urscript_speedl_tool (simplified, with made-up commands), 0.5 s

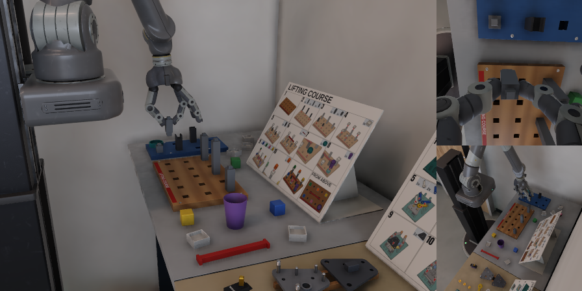R -165 328 1239, 5 100 3, 95 -6 31, 15, tips 0 -20 175, 30 95 176, 0 18 177, -30 95 176. Base. Camera 1282, 0 32 95, 100 1 0

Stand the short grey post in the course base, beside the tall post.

speedl(in_tool([-0.103, -0.039, 0.109, 0.00, 0.00, 0.00]), a=5)
rq_move(254)
set_thumb([0.000, 0.000, 0.000])
set_index([0.000, 0.000, 0.000])
set_middle([0.000, 0.000, 0.000])
set_ring([0.000, 0.000, 0.000])
set_base([0.000, 0.000, 0.000])
